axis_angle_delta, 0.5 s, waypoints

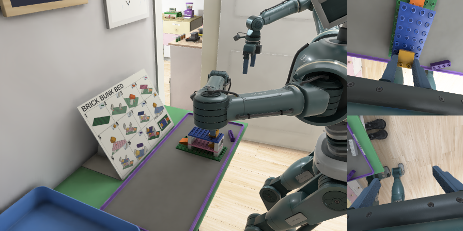R 380 -276 229, 0 0 -100, 0 -100 0, 110. L 369 157 113, 0 0 -100, 5 -100 0, 30. Base. Camera 54 998 675, 45 -75 -49, -86 -51 -1

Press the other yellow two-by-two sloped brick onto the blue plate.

left position: 0.0 -0.1 -0.5; gripper: 2.0
base: 0.0 0.0 0.0
